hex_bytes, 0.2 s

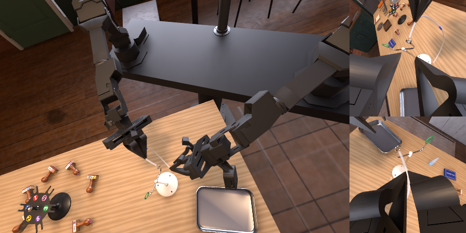R -178 490 106, 29 69 -67, -58 -43 -69, 3. L -74 479 70, -79 56 -24, 29 69 66, 26. Camera 1495, -14 90 42, 99 16 0

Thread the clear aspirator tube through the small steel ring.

7F17F48107F67FF7FBFFF8008008008008008009B0
